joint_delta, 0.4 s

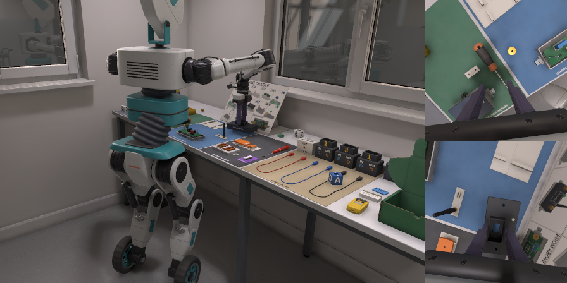R joints 103 44 -122 94 -82 66 -32, 489 -261 70, 0 0 -100, 98 -22 0, 39. L joints 81 43 -88 108 82 -88 14, 434 174 97, 0 0 -100, -78 -62 0, 57. Torso joints 331. Base. Camera -1330 -955 614, 85 41 -32, 44 -90 2

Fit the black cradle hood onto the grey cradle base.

R612515534582557597583494 L500501500500500501500500 B500500500
